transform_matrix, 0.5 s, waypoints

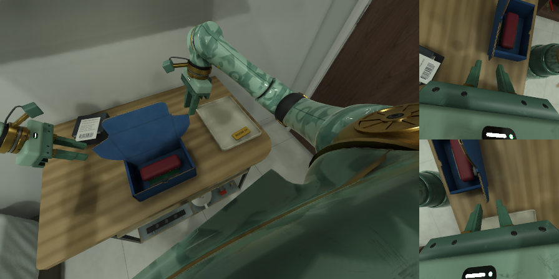R 483 -236 1005, 6 30 -95, 99 -17 1, 30. L 538 106 986, -9 -56 -82, -99 17 0, 32. Base. Camera 111 -43 1403, 46 -35 -82, -60 -80 0
right matrix: 0.160 0.985 0.058 0.483 0.938 -0.170 0.303 -0.236 0.309 0.006 -0.951 1.005; gripper: 0.030
left matrix: -0.140 -0.986 -0.091 0.538 -0.812 0.167 -0.559 0.106 0.567 -0.004 -0.824 0.986; gripper: 0.032
base: 0.000 0.000 0.000

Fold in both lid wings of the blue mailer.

right matrix: 0.162 0.985 0.060 0.482 0.938 -0.173 0.301 -0.219 0.306 0.007 -0.952 0.951; gripper: 0.012
left matrix: -0.141 -0.986 -0.089 0.530 -0.815 0.167 -0.555 0.076 0.562 -0.006 -0.827 0.943; gripper: 0.010
